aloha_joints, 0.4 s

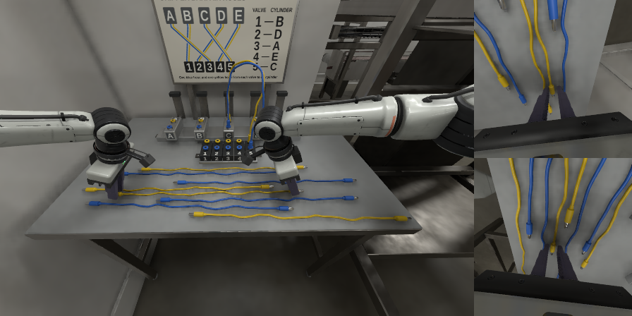R joints 100 22 -108 94 90 -98 -21, 460 -182 26, 0 -42 -91, 100 2 -1, 21. L joints 112 51 -125 105 84 -90 -37, 445 381 27, -2 42 -91, -100 -3 1, 21. Torso joints 308. Base. Head 0 43. Camera 153 0 442, 73 0 -68, 0 -100 0
[1.959, 0.885, -2.180, 1.837, 1.465, -1.570, -0.651, 0.17, 1.741, 0.380, -1.890, 1.649, 1.563, -1.718, -0.361, 0.17, 0.308, 0.000, 0.000, 0.000, 0.000, 0.749]

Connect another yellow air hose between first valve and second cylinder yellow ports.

[1.949, 0.899, -2.186, 1.857, 1.449, -1.559, -0.640, 0.17, 1.731, 0.383, -1.897, 1.649, 1.552, -1.709, -0.359, 0.17, 0.308, 0.000, 0.000, 0.000, -0.001, 0.749]
